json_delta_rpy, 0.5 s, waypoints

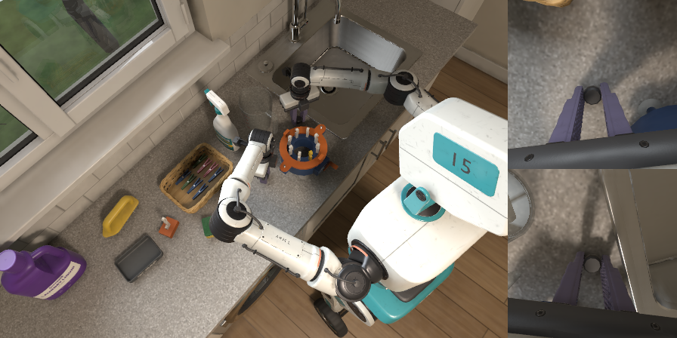R 589 -75 19, 0 0 -100, -26 -96 0, 25. L 484 166 19, 0 0 -100, 59 -81 -1, 25. Base. Camera 39 439 1211, 37 -20 -91, -60 -79 -8

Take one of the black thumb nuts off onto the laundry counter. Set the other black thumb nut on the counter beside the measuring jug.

{"right": {"position": {"x": -0.1, "y": 0.1, "z": 0.4}, "rotation": {"roll": 0.0, "pitch": -0.1, "yaw": 0.1}, "grip": 0.32}, "left": {"position": {"x": 0.1, "y": -0.1, "z": -1.1}, "rotation": {"roll": 0.0, "pitch": 0.0, "yaw": 0.1}, "grip": 0.32}, "base": {"forward": 0.1, "left": 0.0, "turn_left": 0.0}}
